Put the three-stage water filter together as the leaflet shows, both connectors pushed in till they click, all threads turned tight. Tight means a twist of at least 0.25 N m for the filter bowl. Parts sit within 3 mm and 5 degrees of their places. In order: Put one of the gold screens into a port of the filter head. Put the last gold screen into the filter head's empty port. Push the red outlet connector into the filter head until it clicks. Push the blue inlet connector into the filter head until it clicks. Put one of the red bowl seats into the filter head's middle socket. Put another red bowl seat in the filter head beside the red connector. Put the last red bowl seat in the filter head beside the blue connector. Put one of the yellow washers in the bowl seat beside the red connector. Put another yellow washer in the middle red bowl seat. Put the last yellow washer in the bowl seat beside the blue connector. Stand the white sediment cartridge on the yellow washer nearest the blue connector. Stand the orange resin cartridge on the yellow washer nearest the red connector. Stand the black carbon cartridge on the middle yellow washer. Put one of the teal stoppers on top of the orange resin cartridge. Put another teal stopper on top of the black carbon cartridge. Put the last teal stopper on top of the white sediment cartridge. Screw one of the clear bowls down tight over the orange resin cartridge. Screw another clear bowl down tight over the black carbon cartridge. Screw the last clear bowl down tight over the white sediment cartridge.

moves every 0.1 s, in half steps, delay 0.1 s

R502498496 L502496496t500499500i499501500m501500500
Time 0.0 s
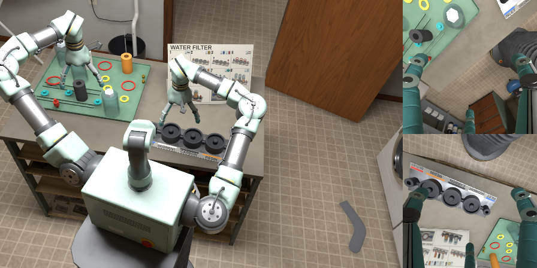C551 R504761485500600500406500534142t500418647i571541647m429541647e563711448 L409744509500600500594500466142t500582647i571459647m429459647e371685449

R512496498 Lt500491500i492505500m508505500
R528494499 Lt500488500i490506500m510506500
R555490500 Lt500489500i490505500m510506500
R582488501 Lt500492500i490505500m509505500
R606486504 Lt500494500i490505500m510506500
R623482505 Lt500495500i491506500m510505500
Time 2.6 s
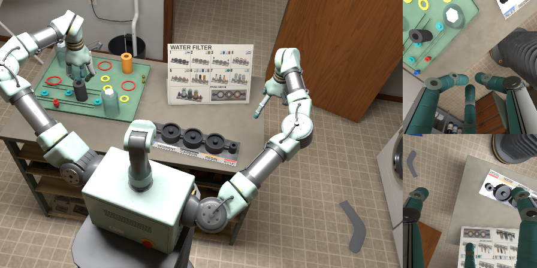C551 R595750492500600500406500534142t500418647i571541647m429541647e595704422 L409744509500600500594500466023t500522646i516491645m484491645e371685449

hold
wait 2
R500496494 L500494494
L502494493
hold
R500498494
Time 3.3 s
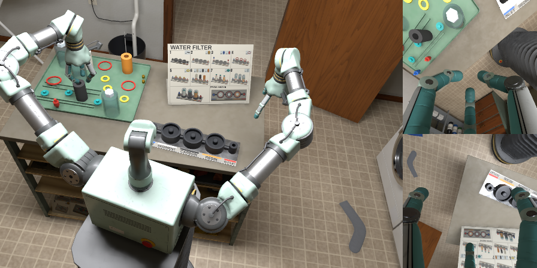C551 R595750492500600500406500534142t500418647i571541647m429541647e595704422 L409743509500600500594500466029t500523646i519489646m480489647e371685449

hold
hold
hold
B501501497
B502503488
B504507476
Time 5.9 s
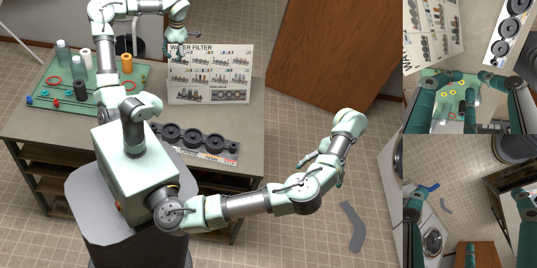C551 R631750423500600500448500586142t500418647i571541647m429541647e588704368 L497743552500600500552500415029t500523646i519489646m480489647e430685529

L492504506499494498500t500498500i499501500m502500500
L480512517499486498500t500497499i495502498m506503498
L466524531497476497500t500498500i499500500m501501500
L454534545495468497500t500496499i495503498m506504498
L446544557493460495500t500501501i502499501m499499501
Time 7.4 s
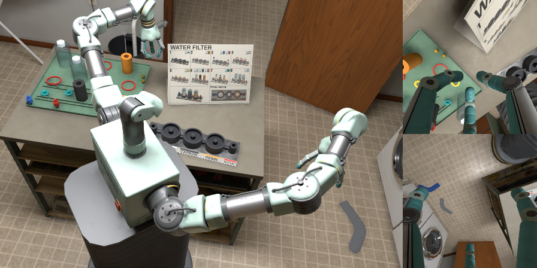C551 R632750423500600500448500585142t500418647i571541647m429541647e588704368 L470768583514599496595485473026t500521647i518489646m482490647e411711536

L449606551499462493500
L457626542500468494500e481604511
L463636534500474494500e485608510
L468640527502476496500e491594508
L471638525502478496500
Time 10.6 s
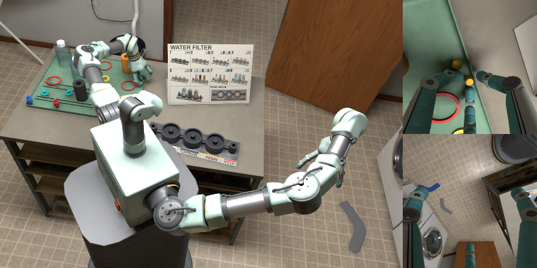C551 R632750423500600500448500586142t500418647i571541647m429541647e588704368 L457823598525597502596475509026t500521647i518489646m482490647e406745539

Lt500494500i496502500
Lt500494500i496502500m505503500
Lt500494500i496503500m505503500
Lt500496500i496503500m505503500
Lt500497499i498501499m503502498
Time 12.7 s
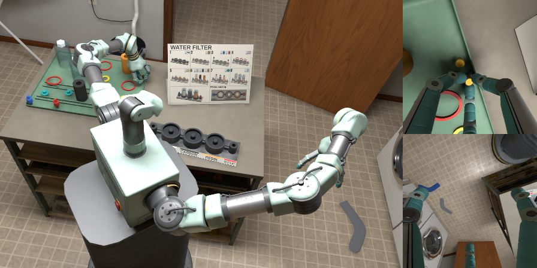C551 R632750423500600500448500586142t500418647i571541647m429541647e588704368 L455822598525597502596475509011t500512647i513492646m489493647e406743539

hold
L496494495
hold
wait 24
Re499502508 L497478490e495498497
Re501502507 L500460482e484494493
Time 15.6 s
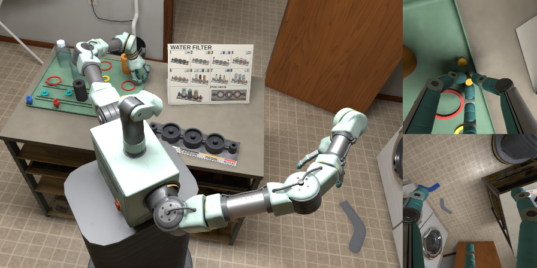C551 R632750423500600500448500586142t500418647i571541647m429541647e588704368 L455822598525597502596475509011t500512647i513492646m489493647e406742539

L508440457e463492481
L516426426
L527414387
L539406351499496498500
L554404320
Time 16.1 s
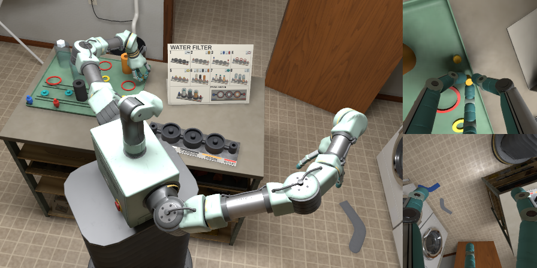C551 R632750423500600500448500585142t500418647i571541647m429541647e588704368 L457815595523597503597476507011t500512647i513492646m489493647e402738537

L568406300e420510450
L583414292e440516464
L592426309497496497500i490505495m509505496e473518484
L595448340t500492496i489505494m510506495e511510509
L597474370i488506493m511506494e543504529
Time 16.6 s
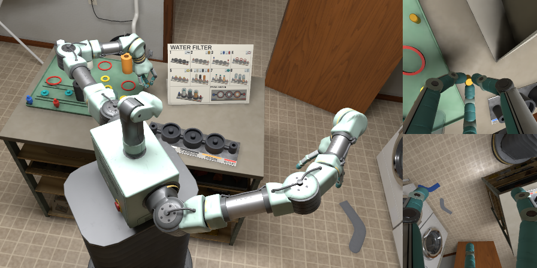C551 R631750423500600500448500585142t500418647i571541647m429541647e588704369 L468802567524597503596476510011t500512647i513492646m489493647e392738530

L603492383
R499498498 L608502389t500494497i492504496m509504496
L612504394499498498500
L616504399
L620504403e637506556
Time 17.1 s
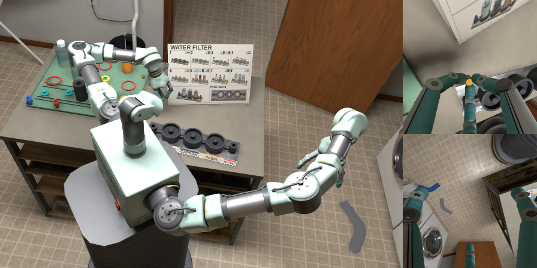C551 R632750423500600500448500585142t500418647i571541647m429541647e588704369 L491800542524597503596476511010t500512646i512492646m488493647e408739540

L624506408e652504552
L626506413
L627506415
L627504418500498500500
L630506418
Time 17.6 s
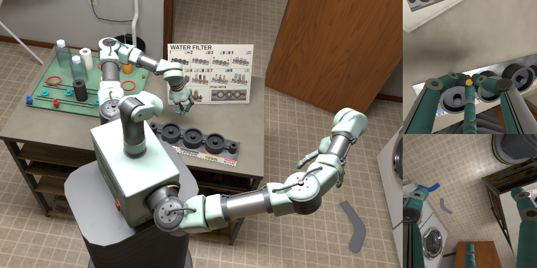C551 R632750423500600500448500586142t500418647i571541647m429541647e588704368 L513801526524597503596475511010t500511646i512492646m488493647e432740547

L631506420e676500494
L631506420
L630504421
L630504421
L628504419502498499500
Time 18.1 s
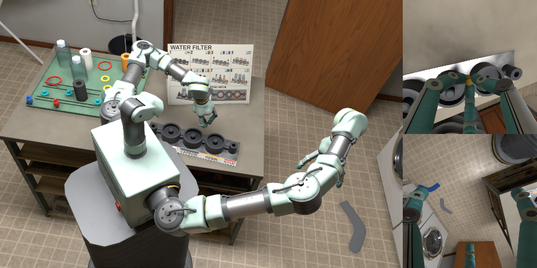C551 R632750423500600500448500585142t500418647i571541647m429541647e588704368 L542803510524597503596476512010t500511646i512492646m488493647e472741545

L626508419
L613512422
L595518432i492505496m510504495
L565526453i491506495m512505494
L538530470t500495498i493505496m510504495
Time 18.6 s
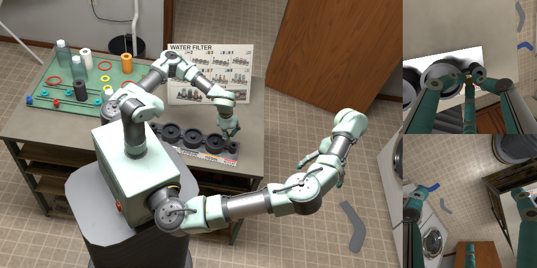C551 R632750423500600500448500586142t500418647i571541647m429541647e588704368 L564805496524597504596476513010t500511646i512492646m488493647e493743536

L515524487
hold
Li492504496
hold
hold
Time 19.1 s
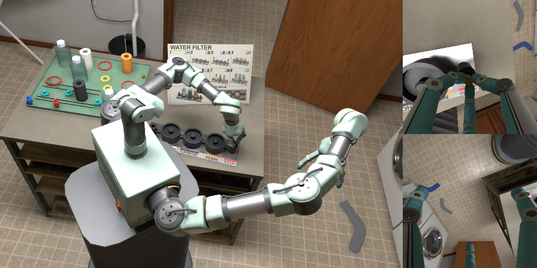C551 R632750423500600500448500585142t500418647i571541647m429541647e588704368 L569810493524597504596476513010t500512647i513493646m489493647e498746533

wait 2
L498498501
L498500504
hold
L497498503
hold
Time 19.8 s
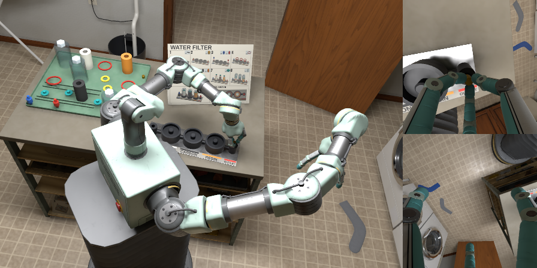C551 R632750423500600500448500586142t500418647i571541647m429541647e588704368 L569810493524597504596475513010t500512647i513492646m489493647e498746533

hold
L496500498498500491500
L497502497497500484500
L495506497497500484500
L496506498
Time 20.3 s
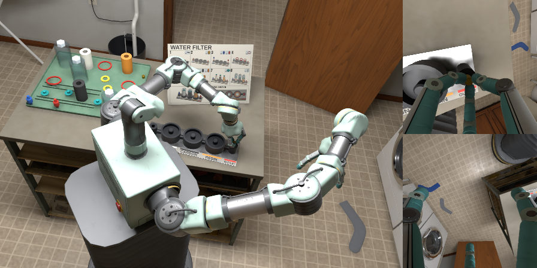C551 R632750423500600500448500585142t500418647i571541647m429541647e588704368 L569811493530595503595470513010t500512647i513492646m489493647e495748534

L496506498
L499508498500500497500
L499508498
L499508498
hold
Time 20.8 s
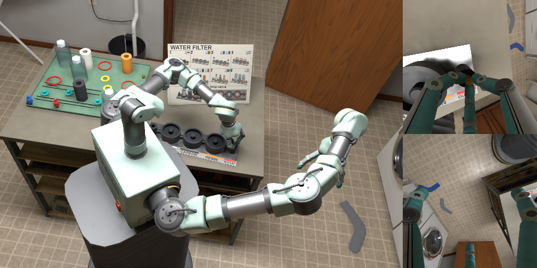C551 R632750423500600500448500586142t500418647i571541647m429541647e588704368 L569812493532595502594468513010t500512647i513492646m489493647e495750535

L497502500
hold
hold
hold
Lt500496498i494503498m507503497
Lt500499499i498501499m502501499
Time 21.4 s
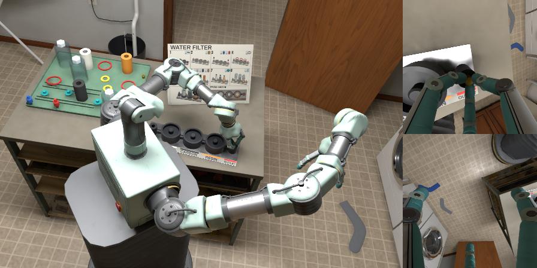C551 R632750423500600500448500586142t500418647i571541647m429541647e588704368 L569813493532595502594468513010t500512647i513492646m489493647e495750535

Lt500501500i501500500m499500500
Lt500502500i502499500m498499500
Lt500503500i503498500m497498500
Lt500504500i504497500m496497500
Lt500506500i506496501m495496500
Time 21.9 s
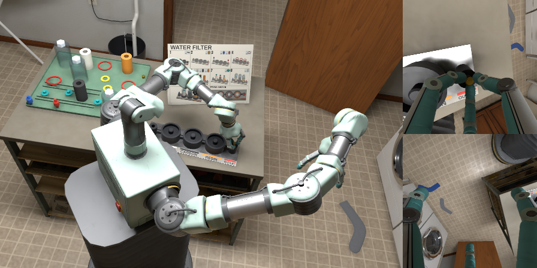C551 R632750423500600500448500586142t500418647i571541647m429541647e588704368 L569813493532595502594468513014t500515647i514492646m487493646e495750535

Li507496501m495496500
Lt500502500i507495502m495496501
hold
L497498500i506496502
L497488500i505496502
